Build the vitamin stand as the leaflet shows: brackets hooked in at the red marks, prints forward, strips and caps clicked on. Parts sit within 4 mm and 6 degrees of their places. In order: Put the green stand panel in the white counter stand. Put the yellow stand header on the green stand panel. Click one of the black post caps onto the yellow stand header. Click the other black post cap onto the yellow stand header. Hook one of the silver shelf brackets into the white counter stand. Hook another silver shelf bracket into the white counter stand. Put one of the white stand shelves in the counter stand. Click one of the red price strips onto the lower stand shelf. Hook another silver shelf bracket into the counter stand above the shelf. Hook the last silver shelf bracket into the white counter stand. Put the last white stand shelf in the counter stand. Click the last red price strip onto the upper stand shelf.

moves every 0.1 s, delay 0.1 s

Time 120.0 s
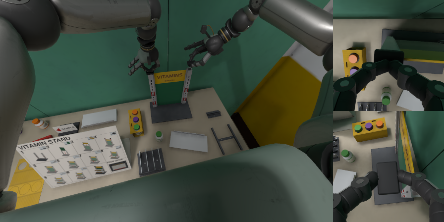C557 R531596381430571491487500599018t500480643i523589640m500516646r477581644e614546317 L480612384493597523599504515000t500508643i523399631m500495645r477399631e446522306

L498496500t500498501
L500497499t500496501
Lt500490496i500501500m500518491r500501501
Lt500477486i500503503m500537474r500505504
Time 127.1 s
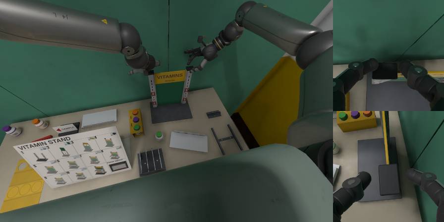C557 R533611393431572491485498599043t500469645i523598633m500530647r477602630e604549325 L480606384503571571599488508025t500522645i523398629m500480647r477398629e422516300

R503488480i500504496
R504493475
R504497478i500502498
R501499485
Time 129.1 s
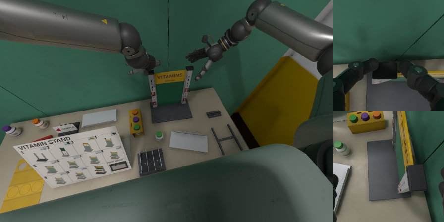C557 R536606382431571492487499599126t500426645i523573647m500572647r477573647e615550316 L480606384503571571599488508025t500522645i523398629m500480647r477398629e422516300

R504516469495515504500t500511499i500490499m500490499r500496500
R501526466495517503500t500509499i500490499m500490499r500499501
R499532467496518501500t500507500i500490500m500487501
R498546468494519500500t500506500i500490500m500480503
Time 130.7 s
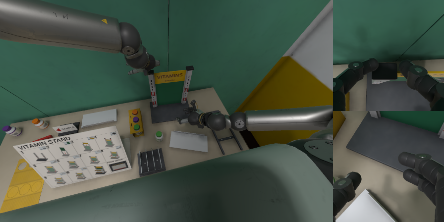C557 R524659342451568555579509560050t500457645i523519647m500524647r477570646e631576292 L480606384503571571599488508025t500522645i523398629m500480647r477398629e422516300

R485505473497517501500t500510500m500495500
R489500479497513501500t500511500i500498500m500496500
R493498484497509501500t500512499
R497497492499505500500t500513499
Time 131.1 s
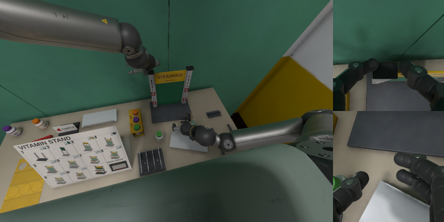C557 R519662332464570561591513539032t500467645i523516647m500517647r477570646e623591294 L480606384503571571599488508025t500522645i523398629m500480647r477398629e422516301

Rt500513500
R499499499t500504499i500497499m500497499r500496501
Rt500514494i500491497m500491497r500486502
Rt500502500i500501500m500501500r500497500
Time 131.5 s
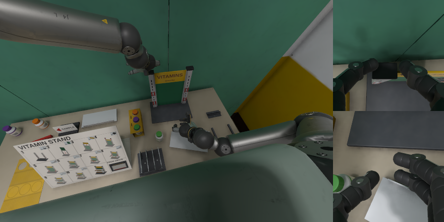C557 R518662330467571562593514534017t500480645i523515646m500514646r477570647e621594294 L480606385503571571599488508025t500522645i523398629m500480647r477398629e422516301

R499499498500500500500t500502501i500503501m500503501r500498499
Rr500498499
Rr500493500
Rr500490499
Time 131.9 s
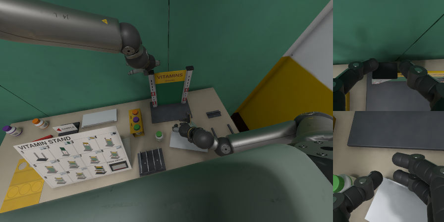C557 R518662330466571562593514534013t500484644i523514646m500514646r477563647e621594294 L480606384503571571599488508025t500522645i523398629m500480647r477398629e422516301

Rr500489499
Rr500489500 B495506500
Rr500489500 B486516500
R497498496r500489500 B476528500
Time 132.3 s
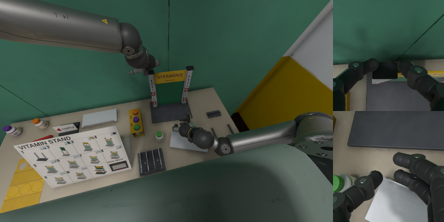C557 R518662330466571562593514534013t500484645i523515646m500514647r477550646e621594293 L480606384503571570599488508025t500522645i523398629m500480647r477398629e421516300

Rr500488500 B468537500
Rr500488500 B463542500
Rr500488500 B462543500
Rr500488500 B464542500
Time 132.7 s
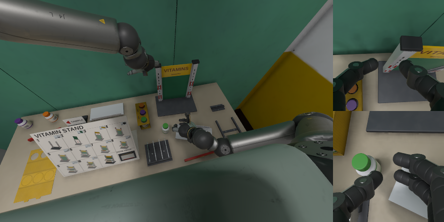C557 R518661330466571562593514534013t500484645i523515646m500514647r477535646e619594291 L480606384503571571599488508025t500522645i523398629m500480647r477398629e419516298

Rr500489500 B469536500
Rr500488500 B475528500
Rr500489500 B483519500
Rt500513495i500493498m500493498r500496499 B493509500
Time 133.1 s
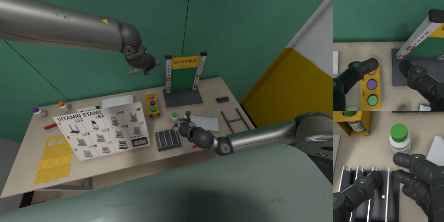C557 R519661331467571562593514534013t500484645i523515646m500514647r477523646e623594295 L481606385503571571599488508025t500522645i523398629m500480647r477398629e423517302

Rt500500501i500500501m500501500r500499500
Rt500498501i500501500m500501500r500498500
Rm500503501r500497501
hold
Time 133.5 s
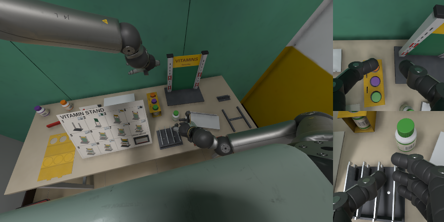C557 R518662331467571562593514534009t500487644i523513647m500513646r477518646e622594294 L480606385503571571599488508025t500522645i523398629m500480647r477398629e422517301

hold
hold
hold
hold
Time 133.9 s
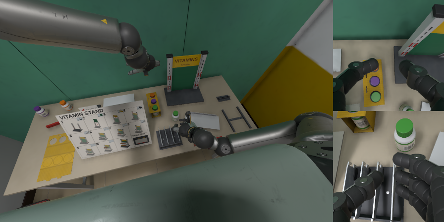C557 R518661330466571562593514534012t500484645i523514646m500514647r477515647e621594294 L480606384503571571599488508025t500522645i523398629m500480647r477398629e422516301

hold
R499504499499501498500
R497510498497503495500
R494517499494505491500e486516503
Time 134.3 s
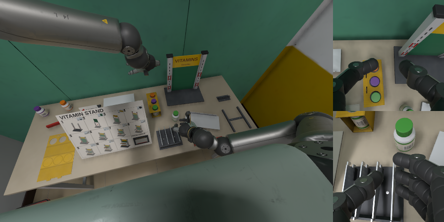C557 R518662330468572562593513534013t500484645i523514646m500514647r477515647e621594294 L480606385503571571599488508025t500522645i523398629m500480647r477398629e422516300

R494521500493506489500e484526493
R496517500494505490500
R498512499496504493500
R500506498498502496500
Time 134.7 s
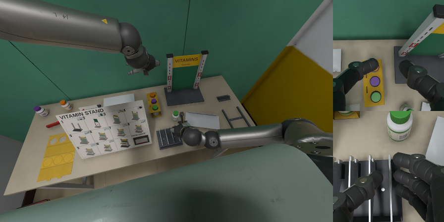C557 R517670331483581557597503526013t500484645i523514646m500514647r477515647e615604291 L480606384503571571599488508025t500522645i523398629m500480647r477398629e422516300

hold
hold
R499500498
hold
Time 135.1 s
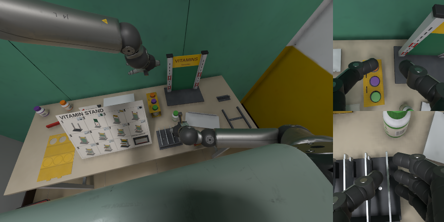C557 R517672332487582555597500524013t500484645i523514646m500514647r477515647e613607289 L480606384503571571599488508025t500522645i523398629m500480647r477398629e422516301

hold
R498503499500500501500
R498508499501500502500
R499515499501500502500e497501503
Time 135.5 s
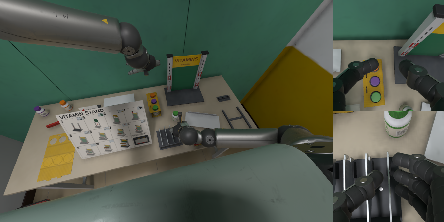C557 R516674332486582555597501524013t500484645i523514646m500514647r477515647e613607289 L480606384503571571599488508025t500522645i523398629m500480647r477398629e422516301

R499519500501500502500e496507495
R499522498e494511491
R500520498e494511491
R500516498e495510491
